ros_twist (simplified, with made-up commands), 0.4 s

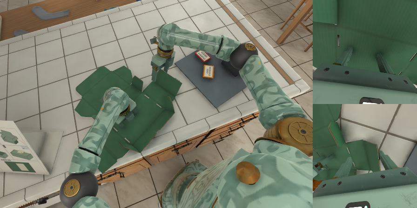R 574 -250 998, -1 28 -96, 6 -96 -28, 79. L 538 2 935, 1 0 -100, 8 -100 0, 70. Base. Camera 236 64 1648, 33 -27 -91, -71 -71 -5

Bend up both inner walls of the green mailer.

right_twist: {linear: {x: 0.001, y: 0.011, z: 0.105}, angular: {x: 0.34, y: 0.03, z: 0.00}}
right_gripper: {position: 0.075}
left_twist: {linear: {x: 0.000, y: 0.000, z: 0.000}, angular: {x: 0.00, y: 0.00, z: 0.00}}
left_gripper: {position: 0.070}
cmd_vel: {linear: {x: 0.000, y: 0.000}, angular: {z: 0.000}}
